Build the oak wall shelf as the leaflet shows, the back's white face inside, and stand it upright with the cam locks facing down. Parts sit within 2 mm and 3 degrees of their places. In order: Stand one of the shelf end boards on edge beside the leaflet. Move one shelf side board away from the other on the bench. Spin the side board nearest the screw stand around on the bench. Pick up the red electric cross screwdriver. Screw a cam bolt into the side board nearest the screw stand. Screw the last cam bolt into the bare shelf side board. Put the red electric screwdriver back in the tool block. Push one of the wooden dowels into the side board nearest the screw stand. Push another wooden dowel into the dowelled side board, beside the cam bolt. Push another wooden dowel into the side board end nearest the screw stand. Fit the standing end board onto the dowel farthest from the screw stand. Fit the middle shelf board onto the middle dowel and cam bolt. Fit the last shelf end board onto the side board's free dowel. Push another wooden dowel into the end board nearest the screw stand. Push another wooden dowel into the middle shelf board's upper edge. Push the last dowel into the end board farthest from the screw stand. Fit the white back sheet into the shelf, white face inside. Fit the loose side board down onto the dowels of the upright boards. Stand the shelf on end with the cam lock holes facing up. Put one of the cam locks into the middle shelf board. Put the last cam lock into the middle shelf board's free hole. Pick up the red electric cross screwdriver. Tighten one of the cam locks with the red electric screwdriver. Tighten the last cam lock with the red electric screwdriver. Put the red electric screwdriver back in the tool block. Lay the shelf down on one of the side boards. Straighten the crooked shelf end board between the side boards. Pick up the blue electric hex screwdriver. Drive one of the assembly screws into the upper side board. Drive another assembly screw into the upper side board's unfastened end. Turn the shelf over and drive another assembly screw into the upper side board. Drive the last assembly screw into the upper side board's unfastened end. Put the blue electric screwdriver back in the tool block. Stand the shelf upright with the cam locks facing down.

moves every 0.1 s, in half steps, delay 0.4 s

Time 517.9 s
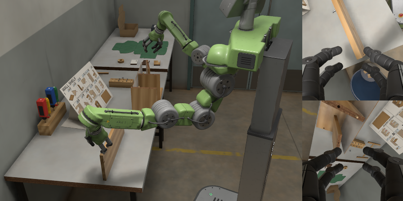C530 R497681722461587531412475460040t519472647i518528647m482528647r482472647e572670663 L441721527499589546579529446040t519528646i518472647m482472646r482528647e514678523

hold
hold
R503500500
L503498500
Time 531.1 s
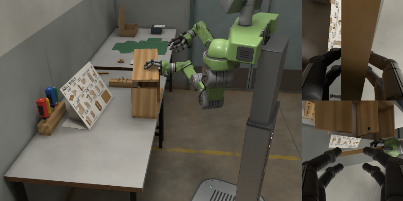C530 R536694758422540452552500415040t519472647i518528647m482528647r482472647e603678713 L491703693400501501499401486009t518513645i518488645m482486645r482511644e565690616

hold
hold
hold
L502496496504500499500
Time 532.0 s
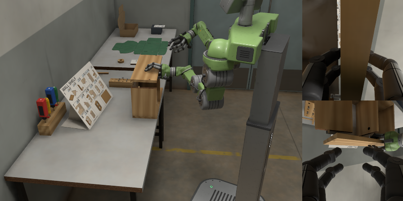C530 R536694758422540452552500415040t519472647i518528647m482528647r482472647e603678713 L492709698401500511499400496009t519513645i518488645m482486645r482511644e565692615

L500508490e499510491
L501506492503502498500e499510496
R501496494 Le500504500
hold
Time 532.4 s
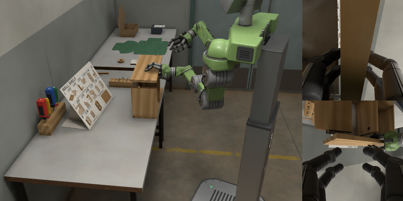C530 R536694758422540452552500415040t519472647i518528647m482528647r482472647e603678713 L492709698401501512499400496009t519513645i518488645m482486645r482511644e565692616

hold
hold
hold
L501494494
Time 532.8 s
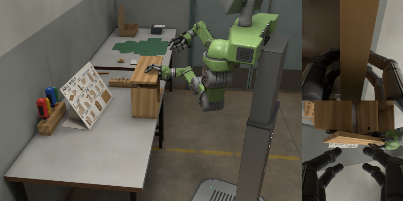C530 R535694758422540452552500415040t519472647i518528647m482528647r482472647e603679713 L492711697401502513497400496009t519512644i518488645m482486645r482511644e565693614

L500496493
hold
hold
L502494496
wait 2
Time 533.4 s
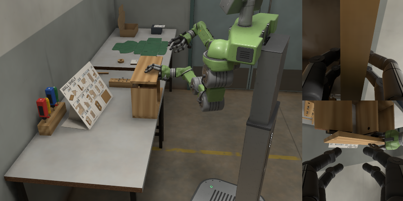C530 R535694758422540452552500415040t519472647i518528647m482528647r482472647e603679713 L491711697401502513497400496009t519512644i518488645m482486645r482511644e565694613

L503496498502498499500
hold
L502496499
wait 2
L502494496t500468480m499547462
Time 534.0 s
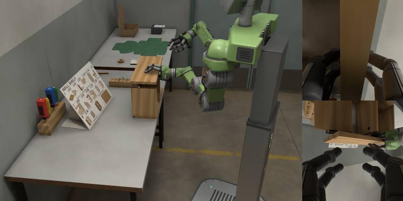C530 R535694758422540452552500415040t519472647i518528647m482528647r482472647e603679713 L492711697401502512497400496009t519513645i518488645m482486645r482511644e565693614

L502496496
L502500496
L502502496503502500500
L502502496
L502504496
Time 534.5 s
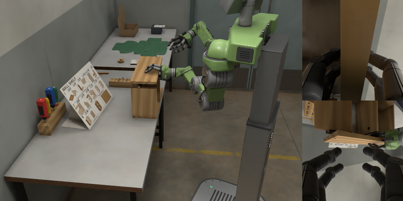C530 R535694758422540452552500415040t519472647i518528647m482528647r482472647e603679713 L492712697401503512497400496009t519513645i518488645m482486645r482511644e565693614

L502506496
L502508496
L502510496503500500500
L502510496
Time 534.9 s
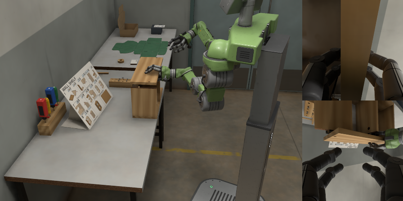C530 R535694758422540452552500415040t519472647i518528647m482528647r482472647e603679713 L492713697401502513497400496009t519513645i518488645m482486645r482511644e565694614

L502506496
L502504496
L502504496
L502504496m499547460
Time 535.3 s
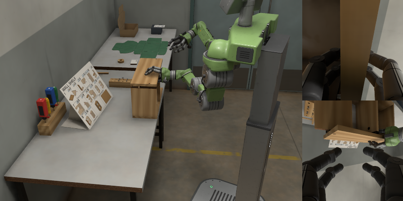C530 R535694758422540452552500415040t519472647i518528647m482528647r482472647e603679713 L492716697401502512498400496009t519513645i518488645m482486645r482511644e565695615

hold
hold
L502498496
L502496496t500475486i499537476m499539473r499465477e500506500
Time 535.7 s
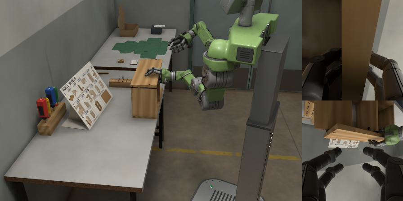C530 R536694758422540452552500415040t519472647i518528647m482528647r482472647e603679713 L492717697401502512498400496009t519513645i518488645m482487645r482511644e565695615

L502496496501500502500t500491496i500514494m500516493r500486494e500508500
Lt500501500i500500501m500500501r500500501e500504500
Lt500501500i500499500m500499500r500501500
Lt500501500i500499500m500499500
L499496496t500502500i500499499m500499499r500501499
Lt500505500i500495500m500496500r500506500
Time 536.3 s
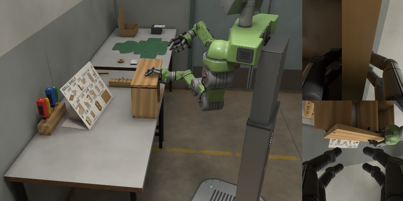C530 R536694758422540452552500415040t519472647i518528647m482528647r482472647e603679713 L492717697401502512498400496010t519513645i518488645m482486645r482512645e565696615

Lt500506501i500493500m500495500r500508501
Li500493501m500494501
Lt500503501i500496501m500497501r500504501
hold
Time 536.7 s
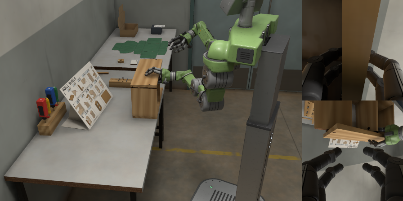C530 R536694758422540452552500415040t519472647i518528647m482528647r482472647e603679713 L492717697401501512498400496015t519516645i518484646m482483646r482514645e565696615

hold
Lr500501500
L508498497e501488504
L534496493
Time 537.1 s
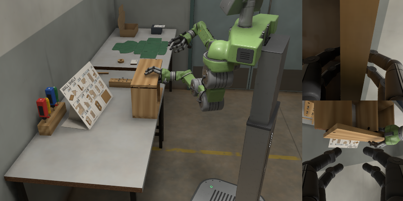C530 R536694758422540452552500415040t519472647i518528647m482528647r482472647e603679713 L492717697401501512498400495029t519522646i518477646m482477647r482522646e565696615

L566496489
L593498485
L601496483
L584496483500500497500
L559496486500500493500t500498500i500503500m500503500r500498500
